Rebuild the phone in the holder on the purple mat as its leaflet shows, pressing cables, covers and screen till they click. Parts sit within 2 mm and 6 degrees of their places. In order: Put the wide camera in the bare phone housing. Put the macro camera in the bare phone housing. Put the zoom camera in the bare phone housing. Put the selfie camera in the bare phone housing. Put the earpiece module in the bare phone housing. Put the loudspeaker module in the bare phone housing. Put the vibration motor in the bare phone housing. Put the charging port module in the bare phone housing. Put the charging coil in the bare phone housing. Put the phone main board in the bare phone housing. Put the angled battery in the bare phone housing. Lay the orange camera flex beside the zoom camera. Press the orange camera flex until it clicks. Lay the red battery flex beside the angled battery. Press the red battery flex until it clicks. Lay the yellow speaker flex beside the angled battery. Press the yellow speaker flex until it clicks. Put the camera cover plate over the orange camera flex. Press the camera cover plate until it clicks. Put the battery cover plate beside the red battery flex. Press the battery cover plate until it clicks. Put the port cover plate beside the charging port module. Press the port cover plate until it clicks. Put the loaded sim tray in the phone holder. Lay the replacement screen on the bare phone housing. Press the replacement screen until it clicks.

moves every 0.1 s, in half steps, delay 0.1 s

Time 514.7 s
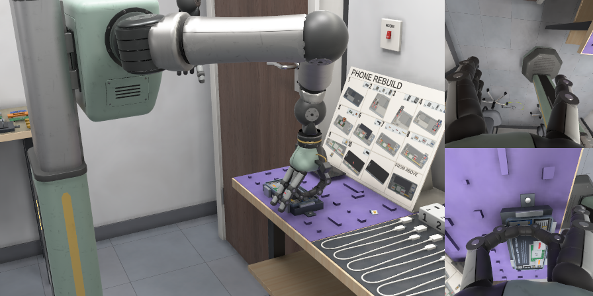C520 R551650573498600500408499461000t500492627i523590639m500503629r477587641e547539511 L476593699500600500539500408126t500576645i523426647m500426647r477426647e408512723

R499470499t500519485i500496502m500471473
Ri500497502
R497494497i500497502
hold
Ri500499500
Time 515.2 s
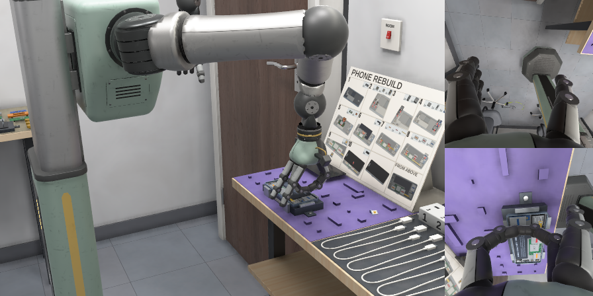C520 R551646573498600500408499461000t500492627i523584643m500503629r477589640e546537510 L475593699500600500539500408126t500576645i523426647m500426647r477426647e408512723

R503498497i500501499
R518494492501502501500t500512491i500506496m500480483r500504497
R538492486504504504500t500497498i500513492m500500496r500508494
R562492478506506505500t500487501i500513491m500516501
R578496472507506507500t500486502i500511492m500518503r500513490
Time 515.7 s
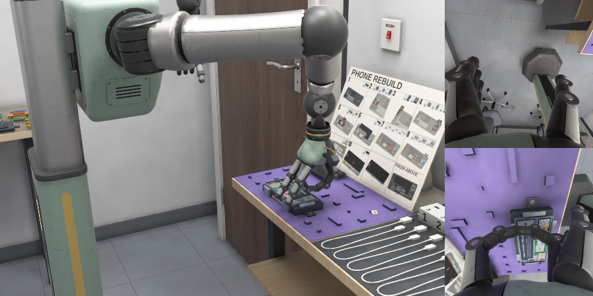C520 R557645571496600502407497462000t500490627i523592638m500504628r477592638e546536508 L475593699500600500539500408126t500576645i523426647m500426647r477426647e408512723

R585500471509506508500t500489502i500504496
R585504471509506508500t500495501i500504496m500506501
R580506474509506505500i500505495
R569508477507506504500e506506520
R556510481504506504500
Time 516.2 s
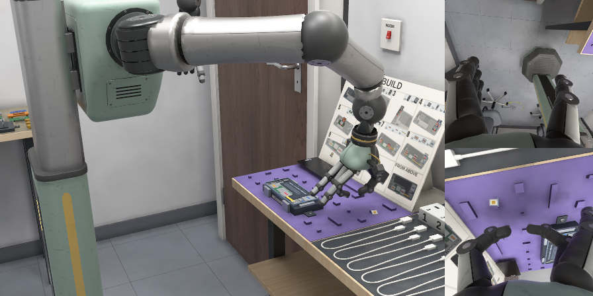C520 R579646564489599510406493468024t500478628i523600631m500520631r477601630e545538506 L476593699500600500539500408126t500576645i523426647m500426647r477426647e408512723

R548512484506504503500
R532518486504502501500t500501500m500499500
R521518489501502501500
R510510495
hold
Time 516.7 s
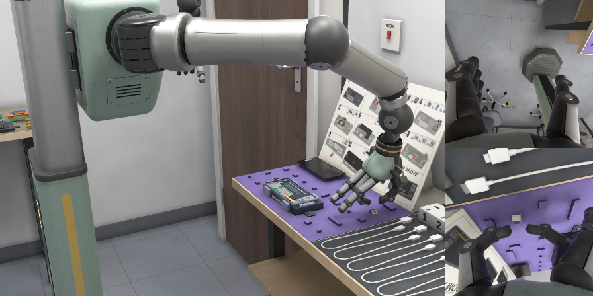C520 R590650561486598513405491470023t500479628i523602629m500519630r477601630e547541511 L476593698500600500539500408126t500576645i523426647m500426647r477426647e408511723

hold
R497498500
hold
hold
R499512499500502500500
R499522499500504500500
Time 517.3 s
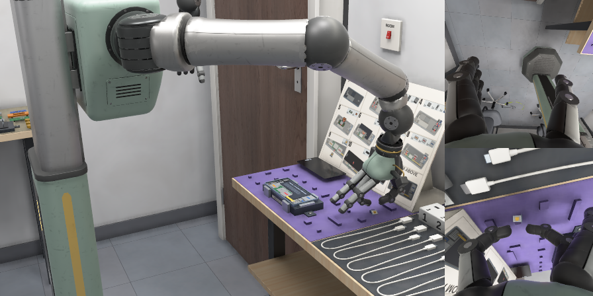C520 R590650561487598513405491470022t500479628i523602629m500519630r477601630e547542512 L476593699500600500539500408126t500576645i523426647m500426647r477426647e408511723

R497522500
R497516500500502500500
R499508499
R499502499
Rt500500501
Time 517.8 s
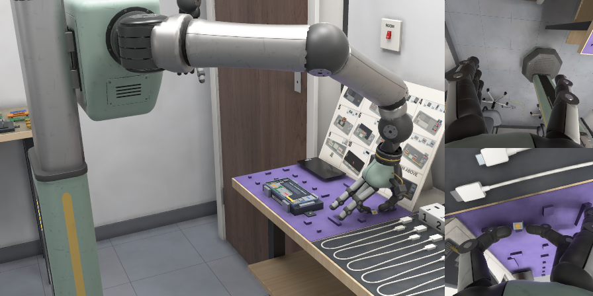C520 R590655561487598513404491473022t500479628i523602629m500519630r477601630e547545513 L476593699500600500539500408126t500576645i523426647m500426647r477426647e408511723

hold
Rt500501500m500498500r500501499
Rt500505500m500495500
hold
Rm500495500
Rt500503500m500495500
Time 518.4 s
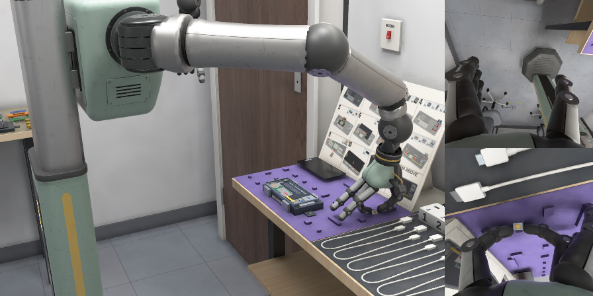C520 R589656561487598513404491473014t500483629i523602629m500515630r477601631e547545513 L476593699500600500539500408126t500576645i523426647m500426647r477426647e408511723

Rt500503500m500495500
Rt500499499m500499499
Rt500501498i500498502m500496497r500499500
Ri500496503r500497503
R500494500t500503499i500495504r500496503
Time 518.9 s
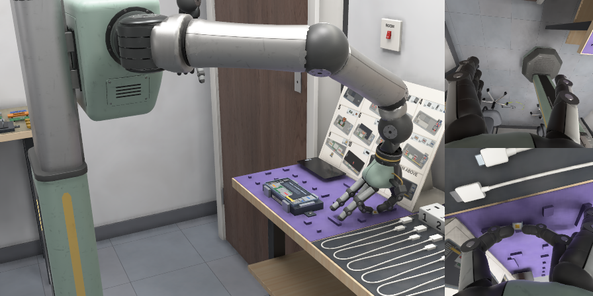C520 R589656561487598513404491473011t500483629i523601630m500512630r477599633e547545513 L476593699500600500539500408126t500576645i523426647m500426647r477426647e408511723

R500490500i500494504m500496499r500497502
R497486500i500496503m500497499
R497482500r500496502
R499480499t500502499i500499502r500496503
R499482499i500498502
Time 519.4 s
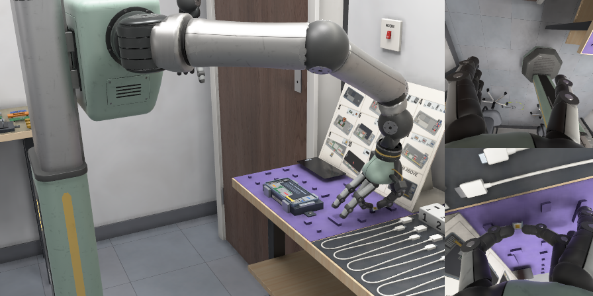C520 R590653561487598513404491472011t500484629i523595634m500512631r477593637e547543512 L476593699500600500539500408126t500576645i523426647m500426647r477426647e408511723

R499490499i500496503
R499494499
hold
R499498499
R494500497
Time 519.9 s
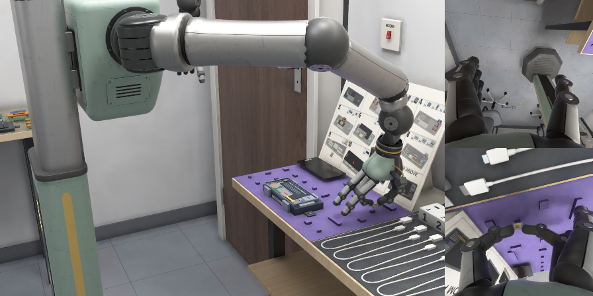C520 R590651561487598513404491473011t500484629i523592637m500512631r477591638e547542511 L476593699500600500539500408126t500576645i523426647m500426647r477426647e408511723

R477500495496504496500
R459500491491510492500
R446500490488512489500
R442504489486512489500
R449510490487510490500
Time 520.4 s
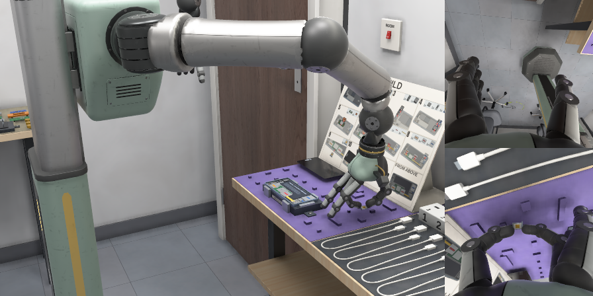C520 R580651559494600507402495480011t500484629i523592637m500512631r477591638e545541505 L476593698500600500539500408126t500576645i523426647m500426647r477426647e408511723

R460512493491508495500
R474514495494504497500
R486516498496502499500
R490512499e505498513
R496508499i500499501r500500499e505500510
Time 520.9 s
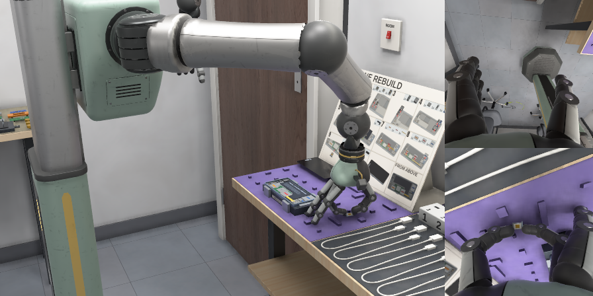C520 R573655558498600500401498485011t500484629i523592637m500512631r477593637e544542503 L476593699500600500539500408126t500576645i523426647m500426647r477426647e408511723

hold
R497504497500500497500r500497502
hold
Ri500498501
hold
Rt500501500i500499500m500499500r500499501
Rt500499500i500501500m500501500r500500499
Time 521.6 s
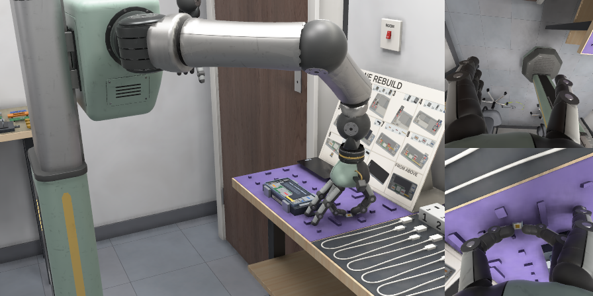C520 R573655558497600500401497485011t500484629i523591638m500512631r477594636e544542504 L476593699500600500539500408126t500576645i523426647m500426647r477426647e408511723

Ri500500501r500500499
Rt500498500i500501500m500502500r500499500
Rt500498500i500499500r500499501
Rt500497500i500496502m500503500
Rt500499500i500500499
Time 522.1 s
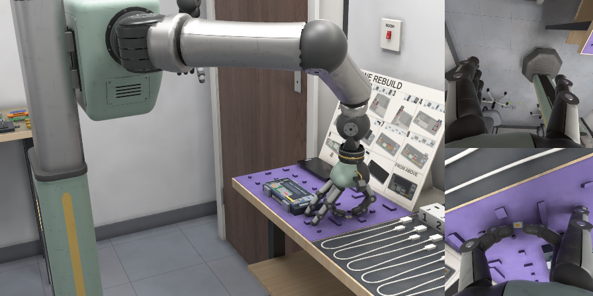C520 R573656558498600500401498485014t500482629i523592638m500514631r477595635e544542504 L476593699500600500539500408126t500576645i523426647m500426647r477426647e408511723

Rt500499500r500498502
hold
Ri500502497
Ri500502497r500497502
Ri500502497r500498502
R500498497i500502496r500497502
R500490497r500498501
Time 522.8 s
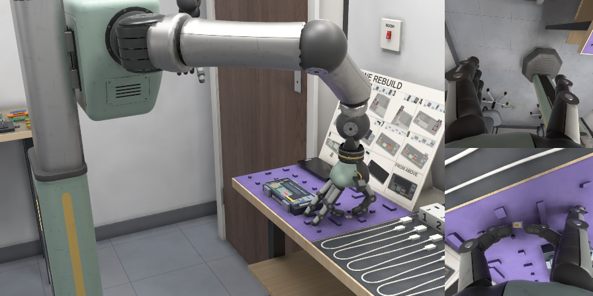C520 R573655558497600500401497485018t500481629i523590639m500516631r477595635e545542504 L476593699500600500539500408126t500576645i523426647m500426647r477426647e408511723

R499480499i500502496r500499501
R499472499i500502499r500499500
R500480500i500505498m500501500r500504497
Rt500501500r500506495
R499498499i500505497r500508494
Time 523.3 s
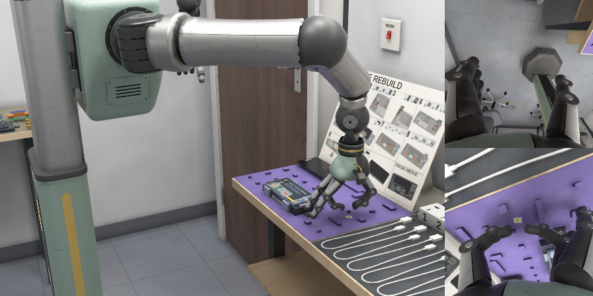C520 R573651558499600500401499485018t500480629i523595635m500516631r477595635e544540502 L476593698500600500539500408126t500576645i523426647m500426647r477426647e408511723

Ri500506495
R499496499500504500500t500499500i500505496m500501500r500503497
R499488499500528500500
R496478499500552500500i500502498r500501499
R496482499500568500500
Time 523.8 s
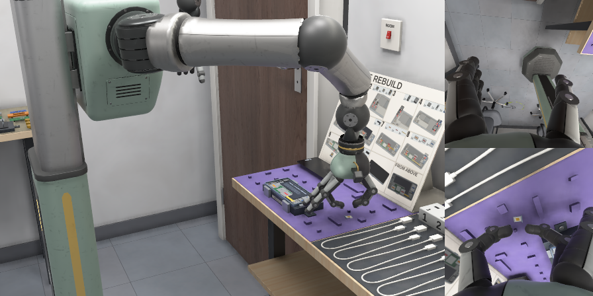C520 R573649558499600500400499500019t500481629i523602630m500518631r477599632e544540501 L476593699500600500539500408126t500576645i523426647m500426647r477426647e408511723

R497488497500574500500r500503498e498504496 Le504498498
R496494499500578500500r500503497e500502497
R494498497500578500500r500502498
R494500497500576500500
R496502499500578500500
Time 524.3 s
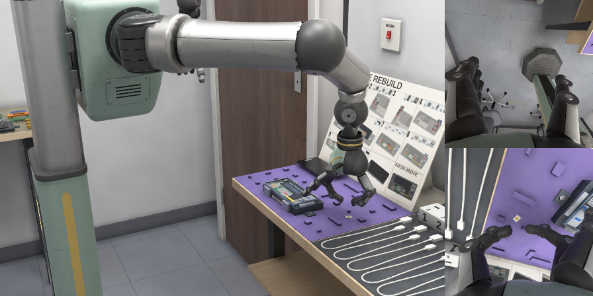C520 R572647557499600501425499566020t500480629i523602629m500518631r477602629e542541499 L476593699500600500539500408126t500576645i523426647m500426647r477426647e408511723

R496504499500578500500
R494510497500576500500
R496516499500566500500
R499520499500550500500e505512510
R497514500500528500500
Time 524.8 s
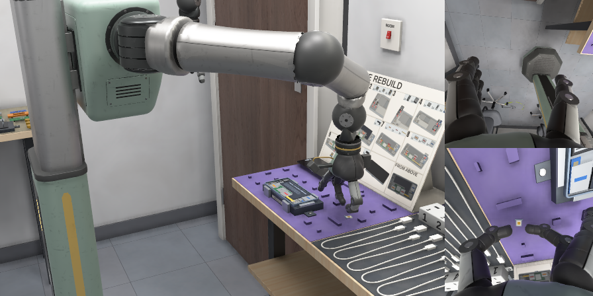C520 R571650557500600501482499598020t500480629i523602629m500518631r477602629e542546497 L476593699500600500539500408126t500576645i523426647m500426647r477426647e408511723

R497504500
hold
hold
R499512499500498500500
R499524499500496500500
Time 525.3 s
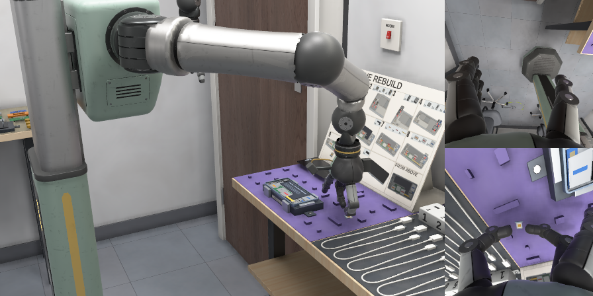C520 R571652557500600501490499600020t500480629i523602629m500518631r477602629e542546498 L476593699500600500539500408126t500576645i523426647m500426647r477426647e408511723

R500524500500496500500
R500518500501496499500
R499510499
hold
hold
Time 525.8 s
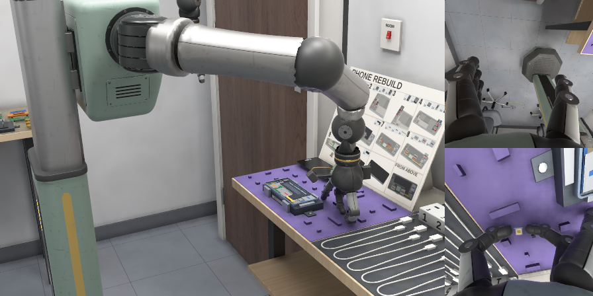C520 R571657557500600501487499599020t500480629i523602629m500518630r477602629e542549499 L476593699500600500539500408126t500576645i523426647m500426647r477426647e408511723

hold
Rt500501500m500499500
Rt500505500m500495500
hold
Rm500495500
Rt500503500m500495500
Rt500503500m500495500
Rt500498500m500499500
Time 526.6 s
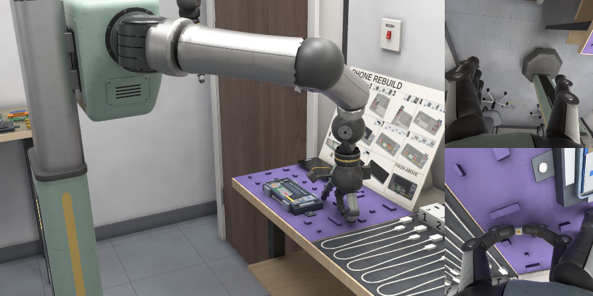C520 R571657557500600501487499599011t500484628i523602629m500513630r477602629e542549499 L476593699500600500539500408126t500576645i523426647m500426647r477426647e408511723

Rt500500499i500498502m500497498r500498502
Rt500501499i500496504r500494505
R497496497t500502499i500494505m500496498
R497490497i500494505r500494505
R499484499i500494505m500497499r500494505
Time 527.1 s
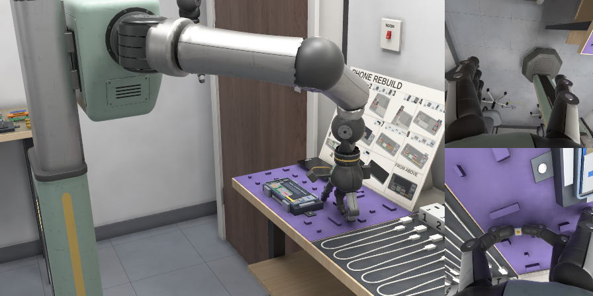C520 R571656557500600501487499599010t500484628i523598633m500512630r477598633e542549499 L476593699500600500539500408126t500576645i523426647m500426647r477426647e408511723

R500482500t500503499i500494505r500494505
R499480499i500495504r500497502
R499482499i500499501r500499500
R500488500
hold
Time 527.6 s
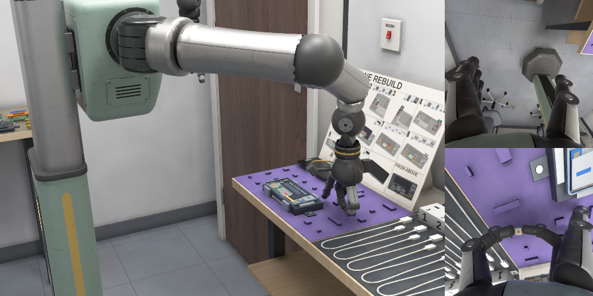C520 R571652557500600501487499599010t500484628i523592638m500512630r477590639e542547498 L476593699500600500539500408126t500576645i523426647m500426647r477426647e408511723

hold
hold
R487482505500498500500
R475468512500496500500
R455466524500492500500
R435474535500490500500
